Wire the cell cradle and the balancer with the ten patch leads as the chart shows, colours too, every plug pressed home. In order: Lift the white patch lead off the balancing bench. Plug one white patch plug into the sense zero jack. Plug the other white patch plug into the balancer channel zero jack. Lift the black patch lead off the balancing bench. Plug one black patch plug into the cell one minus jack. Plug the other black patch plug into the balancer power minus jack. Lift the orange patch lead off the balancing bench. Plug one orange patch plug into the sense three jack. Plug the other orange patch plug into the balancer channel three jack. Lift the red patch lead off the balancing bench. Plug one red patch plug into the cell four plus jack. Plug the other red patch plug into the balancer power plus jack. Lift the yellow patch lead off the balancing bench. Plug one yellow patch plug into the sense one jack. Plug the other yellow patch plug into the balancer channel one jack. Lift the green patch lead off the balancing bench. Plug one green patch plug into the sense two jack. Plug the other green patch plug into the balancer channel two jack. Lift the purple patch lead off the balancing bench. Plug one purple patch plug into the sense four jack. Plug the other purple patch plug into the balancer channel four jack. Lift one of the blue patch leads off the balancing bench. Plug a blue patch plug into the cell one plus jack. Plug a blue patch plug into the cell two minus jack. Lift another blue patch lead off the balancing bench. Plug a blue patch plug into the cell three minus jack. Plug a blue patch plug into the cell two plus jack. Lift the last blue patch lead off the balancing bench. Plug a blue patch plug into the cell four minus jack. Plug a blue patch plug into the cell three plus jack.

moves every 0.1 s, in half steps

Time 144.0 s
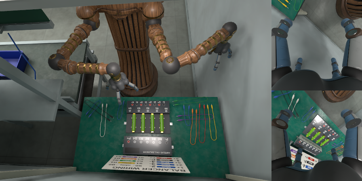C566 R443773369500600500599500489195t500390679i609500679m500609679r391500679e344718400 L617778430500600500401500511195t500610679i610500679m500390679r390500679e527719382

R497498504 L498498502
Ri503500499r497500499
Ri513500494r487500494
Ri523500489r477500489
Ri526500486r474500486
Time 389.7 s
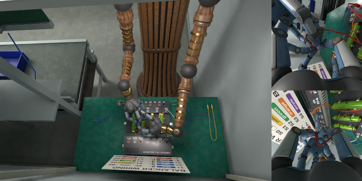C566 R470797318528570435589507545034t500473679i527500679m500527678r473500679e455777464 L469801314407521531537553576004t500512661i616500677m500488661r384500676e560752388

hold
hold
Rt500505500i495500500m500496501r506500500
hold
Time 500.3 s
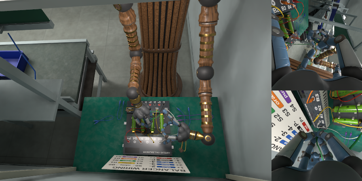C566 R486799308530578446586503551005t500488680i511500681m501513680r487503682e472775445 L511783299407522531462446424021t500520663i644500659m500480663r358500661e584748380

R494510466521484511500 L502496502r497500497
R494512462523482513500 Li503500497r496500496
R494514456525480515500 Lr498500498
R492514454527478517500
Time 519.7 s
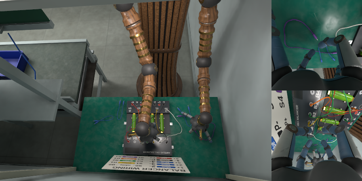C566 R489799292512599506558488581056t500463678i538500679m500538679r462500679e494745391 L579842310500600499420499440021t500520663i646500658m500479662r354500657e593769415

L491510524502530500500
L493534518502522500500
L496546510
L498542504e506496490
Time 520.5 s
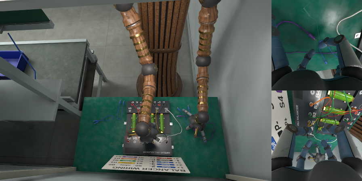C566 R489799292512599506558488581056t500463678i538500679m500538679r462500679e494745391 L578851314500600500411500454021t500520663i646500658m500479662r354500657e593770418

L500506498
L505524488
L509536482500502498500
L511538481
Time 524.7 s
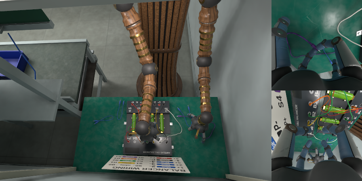C566 R490799294513599505561488579059t500461678i539500679m500539679r461500679e494746392 L581847309497600494405495469005t500511661i616500677m500487661r382500677e594769417

R514508547496522490500 L502444506486532507500e509508526
R521508557495528488500 L502444506486532505500e509508524
R521510561495532488500 L502446504484532505500
R521510563495532486500 L500448504482532507500
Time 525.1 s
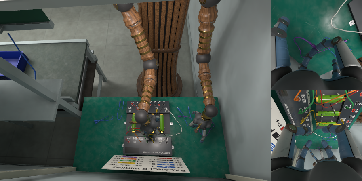C566 R495801306521598496576486564059t500461678i540500679m500540679r460500679e496756407 L582835309490598484401489495005t500511661i616500677m500487661r382500677e594772425

R521512563495532486500e505538572 L502448504480530507500
R521512563497532486500 L502448506478530505500
R523512563497530486500 L504448506478528505500
R521512563495530488500 L504450504478528505500
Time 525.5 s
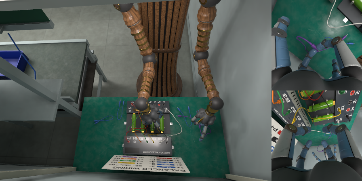C566 R500804319529595486587480544059t500461678i540500679m500540679r460500679e495766426 L582823310480594471403486520005t500511661i616500677m500487661r382500677e592774433

R519512559495528488500 L502454504478526503500
R517510555497526488500e455530574 L502458504480522503500
R516510549497524488500e445526565 L502462504482520503500
R514508541498520490500e430522555 L502466504482518501500
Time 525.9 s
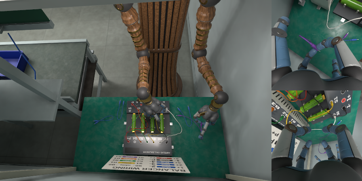C566 R505806330532592476593474526059t500461678i540500679m500540679r460500679e483774444 L583814310472588461409488539005t500511661i616500677m500487661r382500677e590775438

R512508540498518490500e412520546 L500470504484516501500
R512506538498518490500e392514537 L500470502484514501500
R510506536498518492500e379506525 L502470504484514499500
R510506536498516492500e389498521 L502470504484514499500
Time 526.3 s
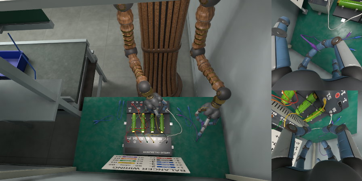C566 R508807338532589469595470513060t500461678i540500679m500540679r460500679e458777453 L583807310468583454414494551005t500511661i616500677m500487661r382500677e588776441

R512508538498516490500e411496524 L500470504484514501500
R514508537498516490500e427494525 L502462504480518499500
R514508535498514492500 L504456506476522499500
R507504526498508494500 L504452506472522497500
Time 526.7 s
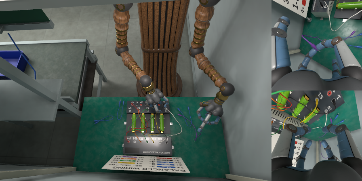C566 R511808345534587463594465503060t500461678i540500679m500540679r460500679e440775458 L584798310461575446422505563005t500511661i616500677m500487661r382500677e586777444

L504450504470522497500
L506450504470522495500
R500500500502500500500 L504452504470520495500
L504452504468518495500
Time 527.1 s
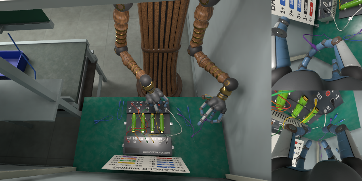C566 R511808345534587464593464502060t500461678i540500679m500540679r460500679e438775459 L584787310454562437434524571005t500511661i616500677m500487661r382500677e584777447

L504450504468518495500
L504450506468518493500
L504450506468516493500
L502450504468514493500
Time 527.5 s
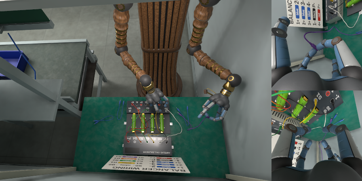C566 R511808345534587464593464502060t500461678i540500679m500540679r460500679e439775459 L585775311448548429445545571005t500511661i616500677m500487661r382500677e582777450

L502452504466514492500
L502452504466514492500
L502450504466512492500
L502450504466510492500
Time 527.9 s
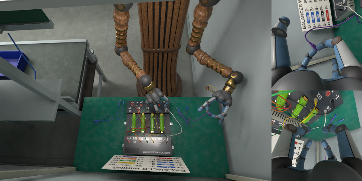C566 R511809345534587464593464502060t500461678i540500679m500540679r460500679e439775459 L586764311443532424456566561005t500511661i616500677m500487661r382500677e581777451

L500450504466508492500
L500450504465508490500
L500450502465508488500
L500448502465508488500
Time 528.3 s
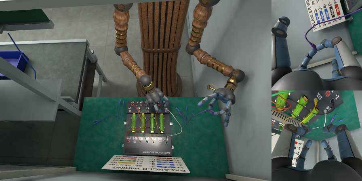C566 R511808345534587464593464502060t500461678i540500679m500540679r460500679e439775459 L586752311441517421467584544005t500511661i616500677m500487661r382500677e581777452

L500446502467506485500
L500444502469504483500
L500442504469504481500
L500440504469504479500
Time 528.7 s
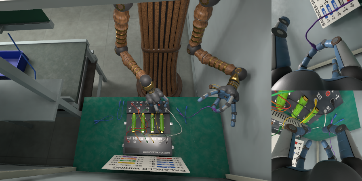C566 R511809345534587464593464502060t500461678i540500679m500540679r460500679e439775459 L586740311439507421481595523005t500511661i616500677m501487661r382500677e582777451

L500442502471502479500
L500452502475502483500
L498464504481502487500
L498478504488502493500
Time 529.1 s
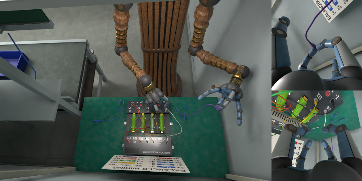C566 R511809345534587464593464502060t500461678i540500679m500540679r460500679e439775459 L586730311439501421494600506005t500511661i616500677m501487661r382500677e585777448

hold
hold
hold
hold
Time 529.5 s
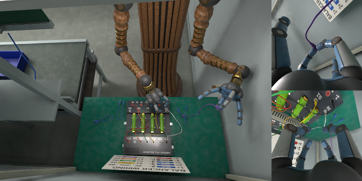C566 R511808345534587464593464502060t500461678i540500679m500540679r460500679e439775459 L586730311438500421494600505005t500511661i616500677m501487661r382500677e585777448

hold
hold
hold
hold
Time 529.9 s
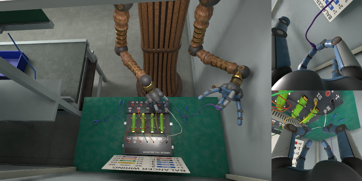C566 R511809345534587464593464502060t500461678i540500679m500540679r460500679e439775459 L586730311438500421493600505005t500511661i616500677m501487661r382500677e585777448

hold
hold
hold
hold
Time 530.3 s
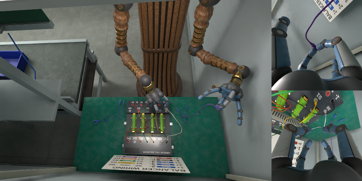C566 R511809345534587464593464502060t500461678i540500679m500540679r460500679e439775459 L586730311438500421493600505005t500511661i616500677m501487661r382500677e585777448

L500484502
R502500502 L500470502
R518502499 L498466502
R538504496 L498466502
